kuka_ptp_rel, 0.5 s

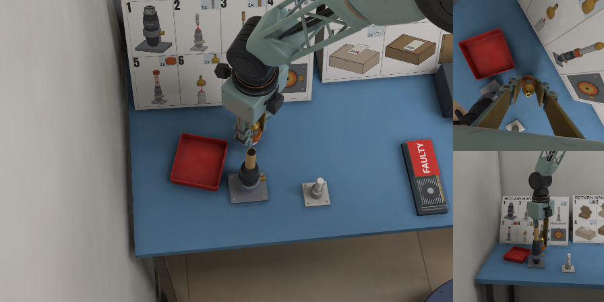R joints 38 50 99 -3 31 -172, 660 -497 53, -2 -2 -100, -68 -73 3, 38. Torso joints 148. Camera 792 142 1362, -5 -41 -91, -99 10 1

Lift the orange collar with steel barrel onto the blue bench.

PTP_REL {A1 0.02, A2 1.61, A3 -0.06, A4 -0.15, A5 -1.57, A6 0.15}
GRIP(0.0)
